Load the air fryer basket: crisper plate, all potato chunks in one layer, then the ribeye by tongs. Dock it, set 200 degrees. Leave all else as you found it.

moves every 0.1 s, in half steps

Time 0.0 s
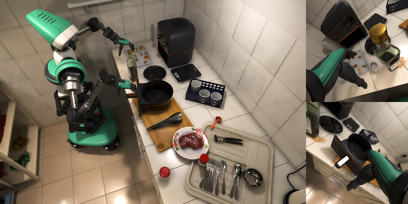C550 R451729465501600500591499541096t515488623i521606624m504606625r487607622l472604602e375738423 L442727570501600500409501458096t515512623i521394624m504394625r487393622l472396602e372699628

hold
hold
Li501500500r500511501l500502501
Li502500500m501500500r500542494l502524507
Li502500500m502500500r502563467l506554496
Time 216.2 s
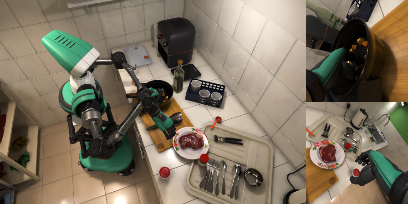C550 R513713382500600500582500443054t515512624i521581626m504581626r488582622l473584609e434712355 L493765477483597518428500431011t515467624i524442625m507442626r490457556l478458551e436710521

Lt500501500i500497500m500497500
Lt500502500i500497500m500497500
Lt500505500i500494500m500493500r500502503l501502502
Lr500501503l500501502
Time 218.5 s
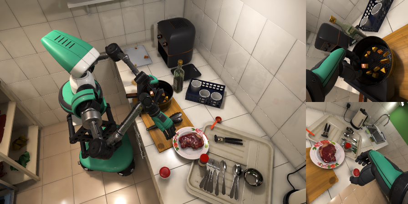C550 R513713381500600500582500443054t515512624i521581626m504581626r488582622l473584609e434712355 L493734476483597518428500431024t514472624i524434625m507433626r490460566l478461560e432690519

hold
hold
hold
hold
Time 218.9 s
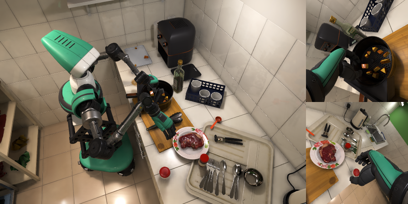C550 R513713382500600500582500443054t515512624i521581626m504581626r488582622l473584609e434712355 L493734477483597517428500431024t514472624i524434625m507433626r490460566l478461560e432690519

Lt500504501i499494501m499504497
Lt500516502i497481502m498516486
Lt501529501i496472501m499523467
Lt501531498i496469497m500516462
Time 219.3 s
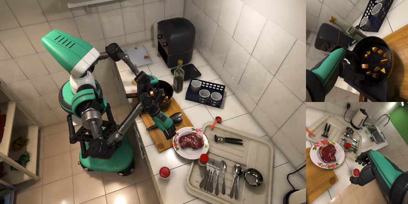C550 R513713382500600500582500443054t515512624i521581626m504581626r488582622l473584609e434712355 L493734477483597517428500431040t515488627i521415628m505451608r490460566l478461560e432690519

Lt500524496i494479496m501505471
Lt500513497m501501485
Lm501502493
Li499500500m500500494
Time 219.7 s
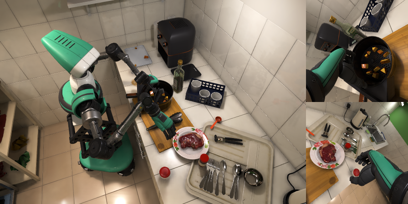C550 R513713382500600500582500443054t515512624i521581626m504581626r488582622l473584609e434712355 L493734476483597517428500431071t515512623i515394624m506458577r490460566l478461560e432690519

Lm500499496
L498498504t500492502i500503501
L494500523t500486502i500508502
L490502545t500485500i500511502
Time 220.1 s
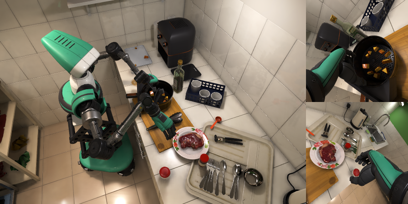C550 R513713381500600500582500443054t515512624i521581626m504581626r488582622l473584609e434712355 L492734479484597517428500431059t515502625i515400625m506456574r490460566l478461560e432690521

L484504572498504498500t500489496i500512500
L479504592496506498500t500491490i500511494e484484606
L476504602496504498500t501489484i500510489e470472607
L474504606496504498500t501491486i501511483e460474606
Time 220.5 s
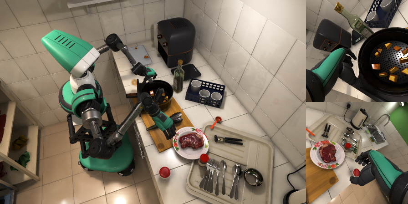C550 R513713382500600500582500443054t515512624i521581626m504581626r488582622l473584609e434711355 L488735499486598516425500433035t516487612i515417617m506456574r490460566l478461560e428687542

L474506606496504498500t501489492i501510488e454490608
L474506606496504498500t500490497i501510494e450502604
L476506606496504498500t500499499i500501498e446508597
L476506606496506498500t500498499i500503499m500500498r500500498l500500499e439512591
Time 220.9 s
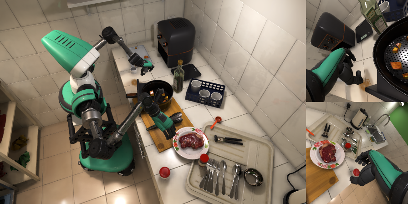C550 R513713381500600500582500443054t515512624i521581626m504581626r488582622l473584609e434712355 L483736518488598513423499436022t516478607i516427608m506456574r490460566l478461560e418686564

L474506606496506498500i500504500m500501500r500499500l501500500e433514586
L474504606498504498500t500498500m500500501r500500501e426516580
L474506606498504498500t500498500r500500501l500500501e422518572
L474506606496504498500i500501499m500499500l500501500
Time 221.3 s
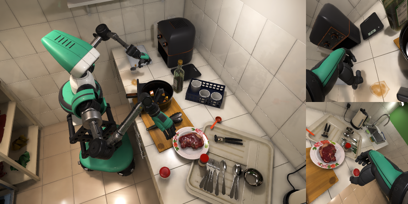C550 R513713382500600500582500443054t515512624i521581626m504581626r488582622l473584609e434712355 L477738544491599510421499439018t516477606i517430608m506456574r490460566l479461560e402690581

L476504606496506498500t501500500i500501500
L476506606496506498500i500502500
L476506606496504496500t500498499i500504499m500501498r500500498l500499498
L474506606496504496500t500499500i500499500m500501500r499500500l500499500
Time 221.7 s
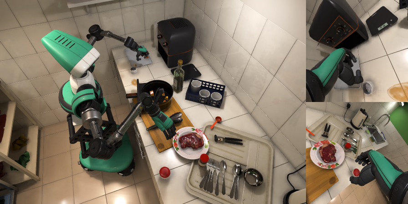C550 R513713382500600500582500443054t515512624i521581626m504581626r488582622l473584609e434712355 L472739566493600507418499442016t517475606i517433607m506456573r490460565l479461558e384697592

L474506606498504496500r500500501l500500501
L476506606498504498500r500500501
L476506606496506498500
L476506606496506496500
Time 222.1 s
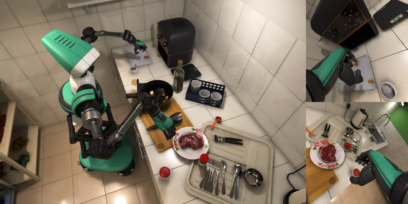C550 R513713382500600500582500443054t515512624i521581626m504581626r488582622l473584609e434712355 L467741589495600505416499446017t517475606i517430607m506457574r490460566l478461560e369704597

L476506606496504496500
L474506606496504496500
L474506606498504496500e460512501
L476506606498504496500e468508501
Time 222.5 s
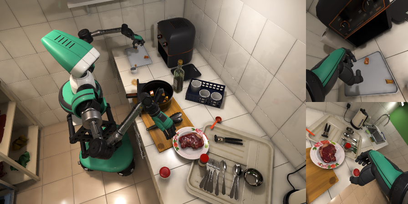C550 R513713382500600500582500443054t515512624i521581626m504581626r488582622l473584609e434711355 L461742612498600503414499448017t517475606i517430607m506457574r490460566l478461560e358708597

L476510604498506496500e476508500
L474520602496504498500e484508499
L472528603498502498500
L474534598500502498500
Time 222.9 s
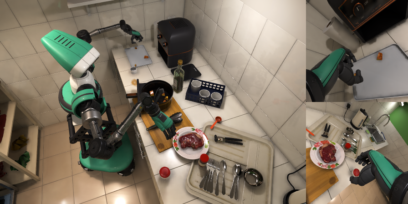C550 R513713382500600500582500443054t515512624i521581626m504581626r488582622l473584609e434711355 L455747633499600500413499451017t517475606i517430607m506457574r490460566l478461560e355709597

L471544595500502498500
L471550589
L472554580500500498500
L476552570
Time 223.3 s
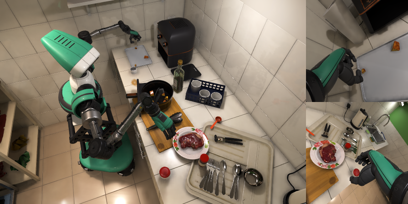C550 R513713382500600500582500443054t515512624i521581626m504581626r488582622l473584609e434711355 L449758652500600500412499452017t517475606i517430607m506457574r490460566l478461560e356711597

L480540556
L487528539
L494514521
hold
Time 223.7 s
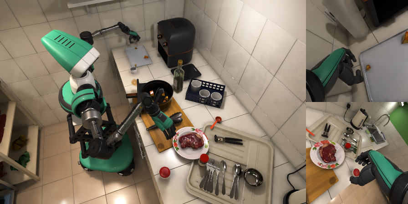C550 R513713382500600500582500443054t515512624i521581626m504581626r488582622l473584609e434711355 L447763659500600500412500452017t517475606i517430607m506457574r490460566l478461560e359713597

hold
hold
L501516492500496500500t500502500i500499500
L505534484500492500500
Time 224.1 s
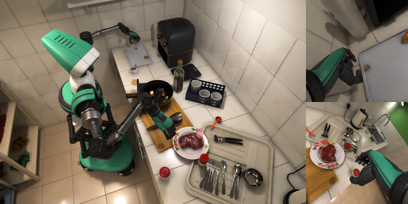C550 R513713382500600500582500443054t515512624i521581626m504581626r488582622l473584609e434711355 L447765658500600500413500450018t517476606i517430608m506457574r490460566l478461560e358713597

L505552482500490500500
L505558486500492500500
L503554492500496500500
L502540496500498500500e506500502
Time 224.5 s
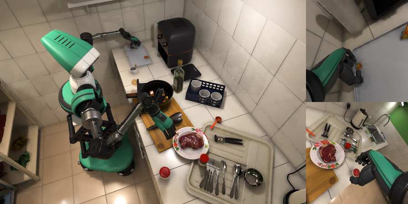C550 R513713382500600500582500443054t515512624i521581626m504581626r488582622l473584609e434711355 L448777655500600500416500446019t517477606i517429608m506457574r490460566l478461560e358715597

L500522500
hold
hold
L498498500
hold
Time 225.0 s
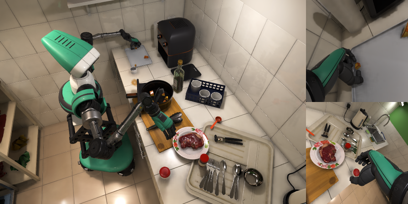C550 R513713382500600500582500443054t515512624i521581626m504581626r488582622l473584609e434712355 L448778655500600500416500446019t517477606i517429608m506457574r490460566l478461560e358715597

L500502500
L500504500
hold
hold
Lt500498500i500502500
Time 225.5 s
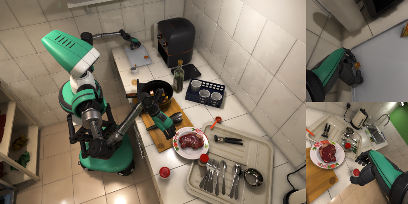C550 R513713382500600500582500443054t515512624i521581626m504581626r488582622l473584609e434712355 L448779655500600500416500446019t517477606i517430607m506457574r490460566l478461560e358715598

Lt500495500i500504500
Li500504500
Li500504501
Lt500498500i500504501
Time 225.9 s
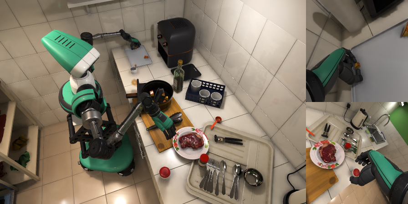C550 R513713382500600500582500443054t515512624i521581626m504581626r488582622l473584609e434712355 L448779655500600500416500446012t517472606i517434607m506457574r490460566l478461560e358715598

Li500504501
Lt500498500i500505500
Lt500497500i500505500
Lt500496500i500505500
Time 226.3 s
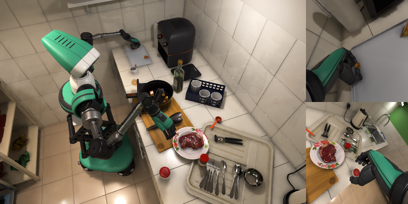C550 R513713382500600500582500443054t515512624i521581626m504581626r488582622l473584609e434712355 L448779655500600500416500446006t517470606i518439608m506457574r490460566l478461560e358715598

Li500505500
Lt500500499i500501499l500500499
Lt501498498i501503498m500500498r500500497l501500498
Lm500500497l501500497
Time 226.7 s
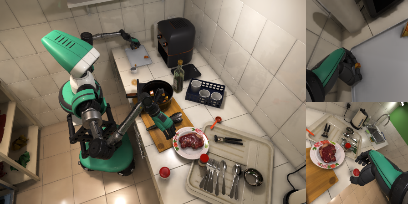C550 R513713382500600500582500443054t515512624i521581626m504581626r488582622l473584609e434712355 L448779655500600500416500446006t517469606i518440607m506457573r490460565l479461559e358715598

Lt501496499i501504499m500500497r500500497
Lm500500497r500500497l501500497
Li500504499m500500497r500500497
Lm500500497r500500497l500500498
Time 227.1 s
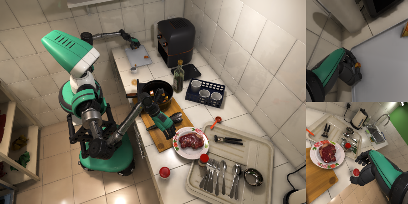C550 R513713381500600500582500443054t515512624i521581626m504581626r488582622l473584609e434712355 L448779655500600500416500446004t518468606i518440608m506457569r490460561l479461555e358715598

hold
Lm500500497r500499498l500499498
L500500500t500498499i500503499m500499498
Lt500498500i500502500r500499499l500499499
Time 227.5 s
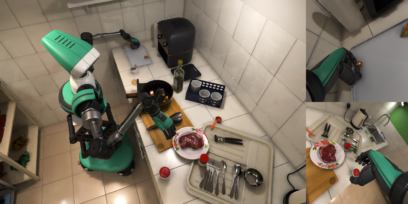C550 R513713382500600500582500443054t515512624i521581626m504581626r488582622l473584609e434712355 L448779655500600500416500446000t518465605i519444606m506456565r490460559l479460553e358715598

Li500502500r499499499l500499499
Lt500498500i500502500
Lt500498499i500503499m500499499r500499499
Lt500498499r500499499
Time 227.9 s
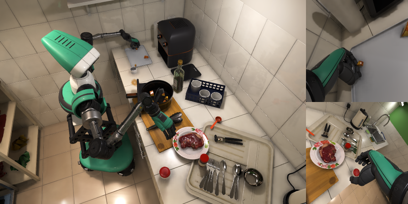C550 R513713382500600500582500443054t515512624i521581626m504581626r488582622l473584609e434712355 L448779655500600500416500446000t518463605i519447606m506455565r490458558l478459552e358715597

Lt500500502i500500502m500501509r500501508l501502507
L500496500t499497502i500502502
L500490500l500501506
L500484500t500495500
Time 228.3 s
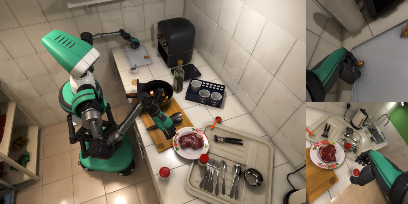C550 R513713382500600500582500443054t515512624i521581626m504581626r488582622l473584609e434712355 L448778655500600500416500446000t517461607i519448608m506457573r490460566l479461559e358715598

L500476500t500499499i500502499
L500466500t501497498i501504498m500500499r500500498l500500498
L500454498t501496497i501505497m500500497r500500497l501500497
L500464498m500500497r500500497
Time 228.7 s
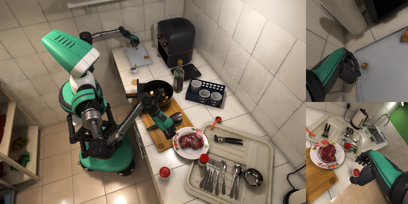C550 R513713382500600500582500443054t515512624i521581626m504581626r488582622l473584609e434712355 L448770655500600500416500446000t517460606i519449608m506457572r490460564l479461557e357714597

L500484500m500500497r500500497l501499497
Lm500500497r500500497
Lm500500497r500500497l500500498
Lt500498499i500502499l500500498
Lt500504506i498494508
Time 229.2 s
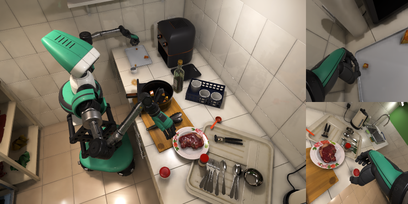C550 R513713382500600500582500443054t515512624i521581626m504581626r488582622l473584609e434712355 L448769655500600500416500446000t517460606i519449608m507457568r490460560l479460554e357713597

Lt500520516i496475517m500500502r500500501l501500500
Lt494538518i496455516m500500505r500500503l501500502
Lt497541510i498458506r500500504l500500503
Lt500531501m500499504
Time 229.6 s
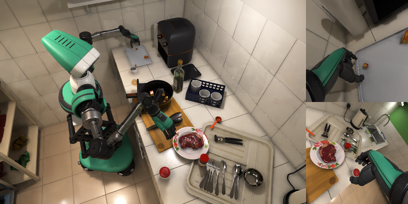C550 R513713382500600500582500443054t515512624i521581626m504581626r488582622l473584609e434712355 L448769655500600500416500446050t513496626i514405627m507457572r490460562l479460556e357713597

Lt502516498i501489497r500500502l500500502
Lt501507498r500500502l500500502
Lr500500502
Lr500500502l500500502
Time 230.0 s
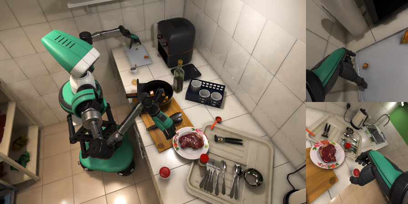C550 R513713382500600500582500443054t515512624i521581626m504581626r488582622l473584609e434712355 L448769655500600500416500446072t515512623i515395624m507456574r490460565l478460558e357713597

L500498500500498500500t500493501i500504501
L500496498500492500500t500487502i500510502
L500496498500484500500t500486501i500511501
L500496496500478500500i500513500
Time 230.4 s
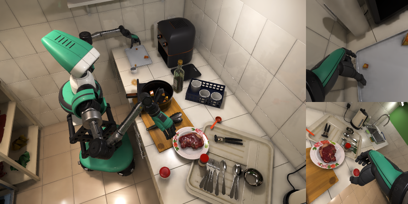C550 R513713382500600500582500443054t515512624i521581626m504581626r488582622l473584609e434712355 L448769655500600500419500441056t515501624i515404626m507456574r490460566l478460560e357713597

L500494496500472500500i500511500
L500492494502468500500i500512500
L502492494502466500500t499499498i499512500
L502494494500466500500t500492500i500512500
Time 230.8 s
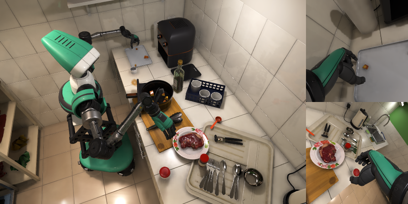C550 R513713382500600500582500443054t515512624i521581626m504581626r488582622l473584609e434712355 L448768654500600500434500424043t515496624i515420625m507456574r490460566l478460560e356713597

L502494494500466500500t500487500i500505500
L500494494500466502500t500488500i500505500
L502492494500466502500t500490500i500504500
L502492494500466500500t500501500
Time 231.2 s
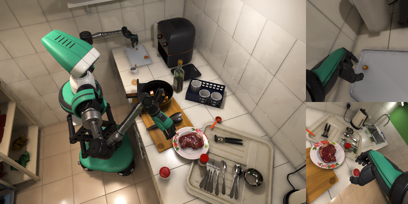C550 R513713382500600500582500443054t515512624i521581626m504581626r488582622l473584609e434712355 L448767653500600500453500412027t515483624i515427625m507456574r490460566l478460560e358712597

L502494494500468500500t500496500i501508499m500500498r500500498l501500498
L500494494500470500500t500498500i500501500m500500501r500499500l500501500
L502494494500474502500t500495500i500499500r500500501
L500496496500480502500r500500501l500500501
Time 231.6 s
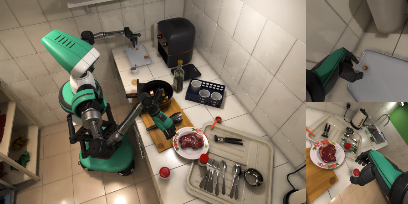C550 R513713382500600500582500443054t515512624i521581626m504581626r488582622l473584609e434712355 L448765651500600500476500403021t515479625i515431625m507456574r490460566l478461559e362712598

L500498498500486500500
hold
hold
hold
hold
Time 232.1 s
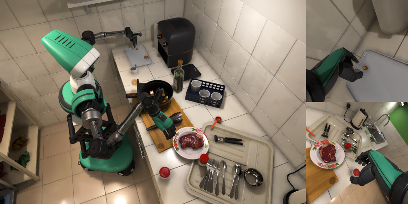C550 R513713382500600500582500443054t515512624i521581626m504581626r488582622l473584609e434712355 L448765651500600500482500402020t515478625i515430625m507456575r490460566l479461560e363712598

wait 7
L500500500
L500502500
hold
hold
hold
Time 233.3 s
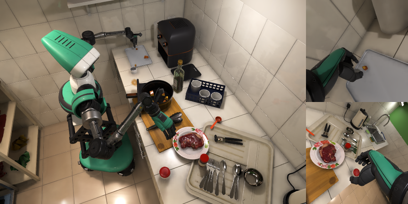C550 R513713382500600500582500443054t515512624i521581626m504581626r488582622l473584609e434712355 L448765651500600500482500402020t515478625i515430625m507456575r490460566l479461560e363712598

L510518497500496500500i500499500e512496499
L518538495500492500500e524498498
L514546495
L504544498
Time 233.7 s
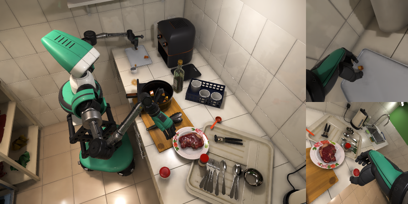C550 R513713382500600500582500443054t515512624i521581626m504581626r488582622l473584609e434711355 L451771650500600500486500401020t515478625i515429625m507456575r490460566l479461560e367712597

L500526500
hold
hold
Li499500500
Lt500497500i500502500
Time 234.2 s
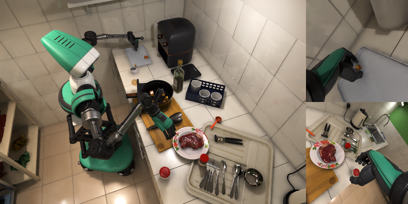C550 R513713381500600500582500443054t515512624i521581626m504581626r488582622l473584609e434711355 L451774650501600500486501401020t515477624i515429625m507456575r490460566l479461560e367713597

Lt500495500i500504500
hold
Lt500495500i500505500
L498506500t500495500i500505500
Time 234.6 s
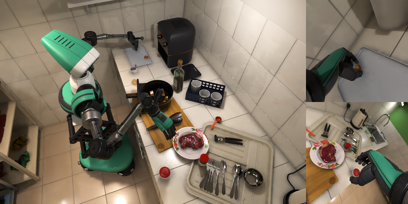C550 R513713381500600500582500443054t515512624i521581626m504581626r488582622l473584609e434711355 L451774650501600501486501401014t515473625i515431626m507456575r490460566l479461560e367713597

Lt500495500i500505500
Lt500495500i500506500
Lt500495500i501507500
Lt500495500i501507500
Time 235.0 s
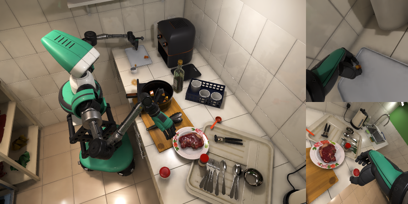C550 R513713381500600500582500443054t515512624i521581626m504581626r488582622l473584609e434711355 L451774651501600501486501401006t515467625i515435626m507456575r490460566l479461560e367713597

L498506498t500495499i501509499
L500502498t500495500i501509499
L500486498t500499500i501505499
L500464500t500495498i501507498m500500499r500500499l500500499
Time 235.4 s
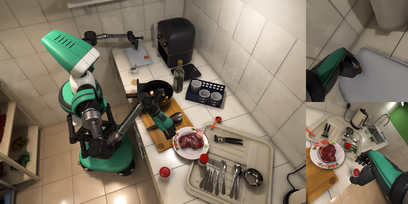C550 R513713382500600500582500443054t515512624i521581626m504581626r488582622l473584609e434712355 L451772651500600500486500401003t515466625i516439626m507456575r490460566l479461560e367713597

L500440500t501489496i502510496m500500497r500500497l500500497
L500430498t501491497i501507498l501500497
L500436500t501494498i501505498m500500497r500500497
L500454500m500500497r500500497l501499498
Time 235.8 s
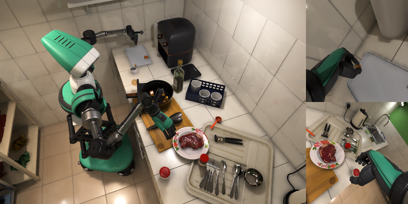C550 R513713381500600500582500443054t515512624i521581626m504581626r488582622l473584609e434711355 L451759650501600500486500401002t515464624i516439626m507456571r490460563l479461556e366710597

L500476500m500500497
Lm500500497r500499498l500499498
hold
hold
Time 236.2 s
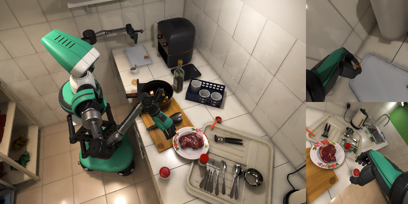C550 R513713382500600500582500443054t515512624i521581626m504581626r488582622l473584609e434711355 L451757650500600500486500401002t516465624i516439626m507456568r490459561l479459554e366709597

L500478500
L500454498
L505430486e504476500
L509424467502500502500
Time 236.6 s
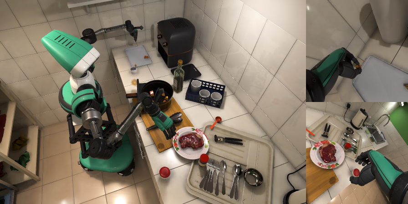C550 R513713382500600500582500443054t515512624i521581626m504581626r488582622l473584609e434712355 L452747649501600500486500401002t516465624i516439626m507456568r490459560l479459554e366707597

L519440436502502504500t501494498i501507498m500500499r499499499
L527468412502502504500
L530484401504502504500t501493498i501508498m500500499r500499498l500500499
L532494397504504504500t501491498i501509498m500500498
